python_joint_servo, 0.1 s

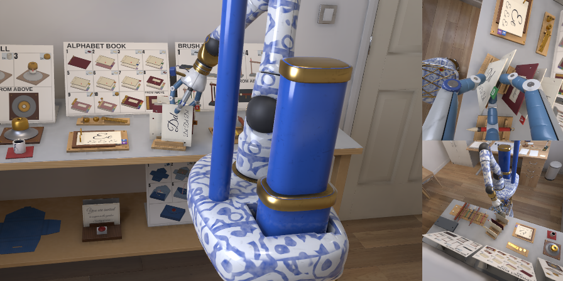R joints 39 18 56 127 16 29 17, 433 170 951, 14 43 -89, 96 -28 1, 30, tips 0 -23 147, 19 11 146, -20 11 146. Torso joints 509. Base. Camera -970 426 1476, 88 -24 -41, -23 -97 6
arm.servo_j([0.687, 0.320, 0.976, 2.214, 0.273, 0.512, 0.293])
arm.gripper.move(0.030)
arm.move_thumb(0.000, -0.023, 0.147)
arm.move_index(0.019, 0.011, 0.146)
arm.move_middle(-0.020, 0.011, 0.146)
torso.move(0.509)
base.move(0.000, 0.000, 0.000)

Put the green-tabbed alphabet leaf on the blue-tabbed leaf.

arm.servo_j([1.030, 0.522, 1.204, 2.310, 0.445, 0.406, -0.053])
arm.gripper.move(0.029)
arm.move_index(0.019, 0.011, 0.147)
